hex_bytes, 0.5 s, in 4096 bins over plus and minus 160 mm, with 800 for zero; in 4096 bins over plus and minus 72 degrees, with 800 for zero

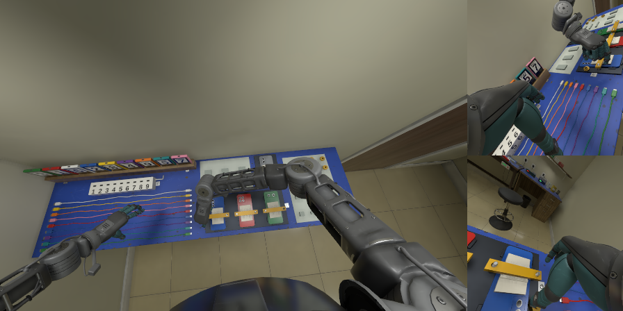R -129 808 3, -6 100 -1, -26 -2 -97, 50, tips 15 0 124, 15 86 125, 6 44 74, -10 40 66. L -424 709 -27, 0 100 0, -44 0 -90, 96, tips 15 12 123, 21 -106 124, 4 -106 125, -13 -107 122. Base. Head -9 69. Camera 864, 0 93 36, 100 0 0

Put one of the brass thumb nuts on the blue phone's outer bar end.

7C96A58397B26A2688B7F80086F80480175E803800800800800800800800800800800800800000800800800800800800800800800800800800800800800800800
